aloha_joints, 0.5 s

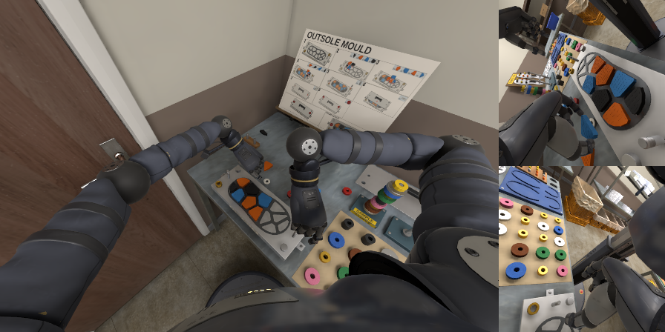R joints 66 56 -76 134 113 -100 -95, 244 -202 173, 0 0 -100, -100 7 0, 49, tips 15 3 125, 15 91 125, 7 43 74, -10 40 66, -22 39 59. L joints 71 -3 -86 49 116 -75 -122, 508 -137 76, 14 -35 -93, 92 39 -1, 29, tips 15 -16 124, 15 -78 125, 6 -44 65, -10 -41 59, -22 -41 53. Torso joints 726. Base. Head -14 52. Camera 123 -18 630, 60 -15 -79, -25 -97 0
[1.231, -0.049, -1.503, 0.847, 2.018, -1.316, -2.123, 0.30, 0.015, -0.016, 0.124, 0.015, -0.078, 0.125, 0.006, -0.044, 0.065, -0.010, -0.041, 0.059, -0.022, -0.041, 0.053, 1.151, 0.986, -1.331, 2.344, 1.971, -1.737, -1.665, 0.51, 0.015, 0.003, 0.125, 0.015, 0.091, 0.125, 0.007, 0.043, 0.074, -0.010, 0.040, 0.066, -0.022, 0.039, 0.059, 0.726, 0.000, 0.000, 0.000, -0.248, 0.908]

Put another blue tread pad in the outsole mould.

[1.239, -0.169, -1.577, 0.842, 1.993, -1.660, -2.518, 0.15, 0.015, -0.023, 0.123, 0.016, -0.071, 0.124, 0.006, -0.045, 0.065, -0.010, -0.042, 0.058, -0.021, -0.041, 0.053, 1.151, 0.986, -1.331, 2.345, 1.970, -1.737, -1.665, 0.52, 0.015, 0.003, 0.125, 0.015, 0.090, 0.125, 0.007, 0.044, 0.073, -0.010, 0.040, 0.065, -0.021, 0.038, 0.059, 0.726, 0.000, 0.000, 0.000, -0.247, 0.908]
